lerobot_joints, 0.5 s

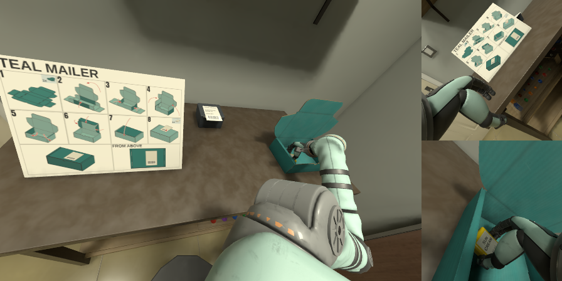R joints -34 25 82 111 82 -95 39, 51 -694 19, 0 -1 -100, 40 -91 0, 41, tips 13 11 104, 17 65 105, 4 65 105. L joints 48 87 -26 137 95 -56 32, 441 180 97, 11 -12 -99, -64 76 -16, 44, tips 13 -11 105, 18 -68 105, 3 -68 106. Torso joints 138. Base. Head -54 35. Camera 183 -72 448, 30 -66 -69, -78 -58 22
{"right_j1.pos": -34.2, "right_j2.pos": 25.5, "right_j3.pos": 81.6, "right_j4.pos": 110.9, "right_j5.pos": 82.4, "right_j6.pos": -95.3, "right_j7.pos": 39.5, "right_grip.pos": 51, "right_thumb_x.pos": 12.9, "right_thumb_y.pos": 11.5, "right_thumb_z.pos": 104.4, "right_index_x.pos": 17.4, "right_index_y.pos": 65.1, "right_index_z.pos": 105.4, "right_middle_x.pos": 3.8, "right_middle_y.pos": 65.4, "right_middle_z.pos": 105.4, "left_j1.pos": 47.7, "left_j2.pos": 87.4, "left_j3.pos": -25.8, "left_j4.pos": 137.4, "left_j5.pos": 95.5, "left_j6.pos": -56.4, "left_j7.pos": 31.8, "left_grip.pos": 54, "left_thumb_x.pos": 12.7, "left_thumb_y.pos": -11.1, "left_thumb_z.pos": 104.7, "left_index_x.pos": 18.0, "left_index_y.pos": -67.8, "left_index_z.pos": 105.5, "left_middle_x.pos": 3.4, "left_middle_y.pos": -67.5, "left_middle_z.pos": 105.5, "t1.pos": 137.6, "forward.pos": 0.0, "left.pos": 0.0, "turn_left.pos": 0.0, "pan.pos": -54.3, "tilt.pos": 35.5}

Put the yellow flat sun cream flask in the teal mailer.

{"right_j1.pos": -34.3, "right_j2.pos": 25.5, "right_j3.pos": 81.7, "right_j4.pos": 110.9, "right_j5.pos": 82.4, "right_j6.pos": -95.4, "right_j7.pos": 39.6, "right_grip.pos": 57, "right_thumb_x.pos": 12.9, "right_thumb_y.pos": 9.6, "right_thumb_z.pos": 104.3, "right_index_x.pos": 17.5, "right_index_y.pos": 68.0, "right_index_z.pos": 105.4, "right_middle_x.pos": 3.8, "right_middle_y.pos": 68.1, "right_middle_z.pos": 105.4, "left_j1.pos": 47.7, "left_j2.pos": 87.4, "left_j3.pos": -25.8, "left_j4.pos": 137.4, "left_j5.pos": 95.5, "left_j6.pos": -56.4, "left_j7.pos": 31.8, "left_grip.pos": 55, "left_thumb_x.pos": 12.6, "left_thumb_y.pos": -11.0, "left_thumb_z.pos": 104.7, "left_index_x.pos": 18.0, "left_index_y.pos": -67.9, "left_index_z.pos": 105.4, "left_middle_x.pos": 3.4, "left_middle_y.pos": -67.5, "left_middle_z.pos": 105.5, "t1.pos": 137.7, "forward.pos": 0.1, "left.pos": 0.2, "turn_left.pos": 0.0, "pan.pos": -54.2, "tilt.pos": 35.5}
